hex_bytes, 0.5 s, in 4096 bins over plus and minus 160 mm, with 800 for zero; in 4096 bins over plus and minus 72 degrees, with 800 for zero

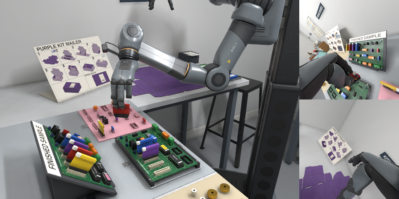R 64 103 1462, 0 100 0, -96 0 28, 96, tips 17 -13 122, 29 106 123, 6 107 125, -18 107 121. L -93 334 726, -3 100 -6, 9 6 99, 3, tips 17 -37 124, 24 -57 125, 6 -57 124, -14 -43 56. Base. Camera 1342, 0 41 91, 100 0 0

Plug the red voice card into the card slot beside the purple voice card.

8008008008008008000008008008008008008008008008008008008003922FA8F080B7CD52AFFF800800800800800800800800800800800800800800800
